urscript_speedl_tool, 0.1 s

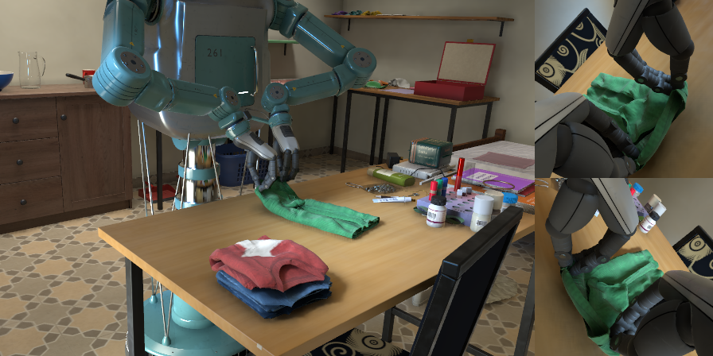R -2 374 1228, -3 100 5, 96 4 -28, 0, tips 14 45 122, 20 54 125, 5 55 125. L 58 374 1311, -5 100 1, -51 -4 86, 0, tips 11 -45 122, 20 -55 125, 4 -57 124. Base. Camera 440, 1 28 96, 100 -4 0

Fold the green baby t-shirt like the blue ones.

speedl(in_tool([-0.019, 0.033, -0.062, 0.14, 0.05, -0.06]), a=5) # right
rq_move(255) # right
set_thumb([0.000, 0.000, 0.000]) # right
set_index([0.000, 0.000, 0.000]) # right
set_middle([0.000, 0.000, 0.000]) # right
speedl(in_tool([-0.012, -0.043, -0.064, -0.06, 0.09, 0.08]), a=5) # left
rq_move(255) # left
set_thumb([0.000, 0.000, 0.000]) # left
set_index([0.000, 0.000, 0.000]) # left
set_middle([0.000, 0.000, 0.000]) # left
set_base([0.000, 0.000, 0.00])
